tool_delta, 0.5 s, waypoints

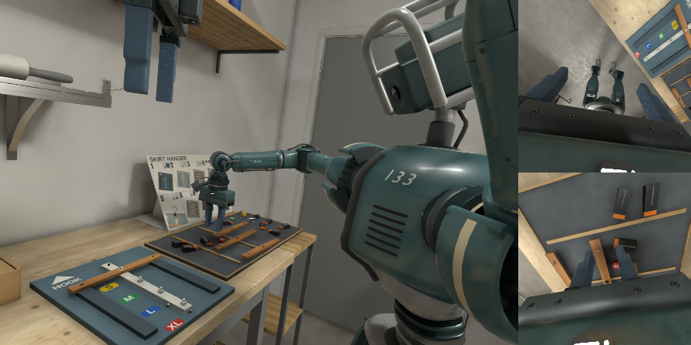R -108 328 940, 0 100 0, -87 0 49, 35. L -125 -30 351, 0 100 0, -9 0 100, 110. Base. Camera 425, 2 15 99, 99 -13 0

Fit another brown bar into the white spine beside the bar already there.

R384479514500499500501 L500500500500500500500 B500500500
